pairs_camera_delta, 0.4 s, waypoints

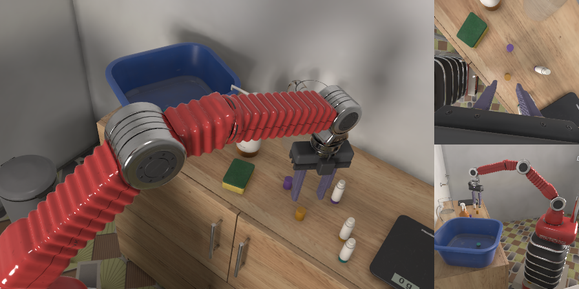R 222 122 1063, -6 70 71, 99 -4 13, 54. Camera 931, 6 -71 -71

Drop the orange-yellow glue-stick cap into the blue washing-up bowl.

position x=+0 y=+6 z=+6 rotation rx=-0.5 ry=+0.1 rz=-0.3
